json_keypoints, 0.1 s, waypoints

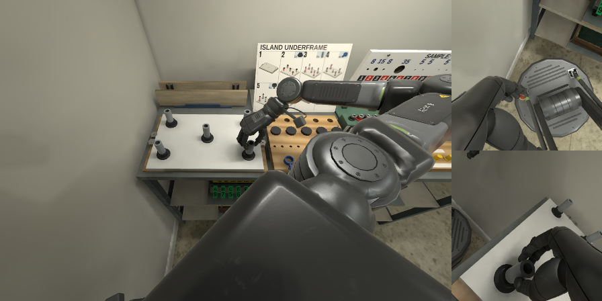R 241 -396 921, -2 3 -100, 51 86 2, 20, tips 15 28 124, 24 64 125, 6 64 125, -10 42 56, -22 42 51. L 101 145 789, -61 -35 -71, -75 -2 66, 96, tips 15 12 123, 21 -106 124, 4 -106 125, -13 -107 122, -28 -104 102. Base. Head -46 54. Camera 45 -55 1417, 40 -42 -81, -72 -69 1
{"right": {"points": [243.2, -399.5, 1041.4, 230.5, -413.2, 921.1, 251.2, -378.5, 921.8], "thumb": [15.1, 28.2, 124.4], "index": [23.8, 63.6, 125.5], "middle": [6.2, 63.8, 125.2], "ring": [-10.3, 41.9, 56.0], "little": [-22.0, 41.9, 50.9]}, "left": {"points": [173.7, 187.4, 874.5, 57.0, 143.5, 827.3, 144.5, 146.2, 751.1], "thumb": [15.1, 12.0, 123.1], "index": [21.1, -105.7, 124.2], "middle": [4.0, -106.2, 125.3], "ring": [-12.5, -106.9, 121.5], "little": [-28.1, -104.4, 102.2]}, "base": [0.0, 0.0, 0.000], "head": [-0.803, 0.942]}

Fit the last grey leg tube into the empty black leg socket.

{"right": {"points": [242.7, -399.7, 1038.8, 230.4, -413.0, 918.6, 250.7, -379.1, 919.2], "thumb": [15.1, 27.1, 124.4], "index": [23.8, 64.5, 125.5], "middle": [6.2, 64.8, 125.2], "ring": [-10.3, 41.0, 56.0], "little": [-21.6, 41.9, 50.7]}, "left": {"points": [173.4, 187.5, 874.8, 57.0, 143.6, 827.0, 145.0, 145.7, 751.5]}, "base": [-0.2, -0.1, 0.000], "head": [-0.801, 0.939]}
